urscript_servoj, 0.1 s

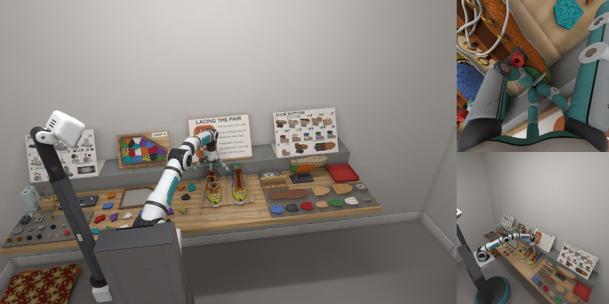R joints 24 61 46 4 74 -18, 727 -280 119, 1 7 -100, 99 -12 1, 13, tips 0 -14 131, 113 -37 129, 9 12 133, -9 12 133, -113 -36 129. Torso joints 693. Base. Camera -833 -279 1203, 85 -6 -53, -10 -99 -5
servoj([0.4206, 1.0572, 0.8029, 0.0689, 1.2958, -0.3211])
rq_move(234)
set_thumb([0.000, -0.014, 0.131])
set_index([0.113, -0.037, 0.129])
set_middle([0.009, 0.012, 0.133])
set_ring([-0.009, 0.012, 0.133])
set_little([-0.113, -0.036, 0.129])
set_torso([0.693])
set_base([0.000, 0.000, 0.0000])

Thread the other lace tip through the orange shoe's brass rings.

servoj([0.4202, 1.0600, 0.8028, 0.0701, 1.2924, -0.3206])
rq_move(244)
set_thumb([0.000, -0.011, 0.132])
set_middle([0.006, 0.008, 0.133])
set_ring([-0.006, 0.008, 0.132])
set_little([-0.113, -0.037, 0.129])
set_base([0.000, 0.000, 0.0006])
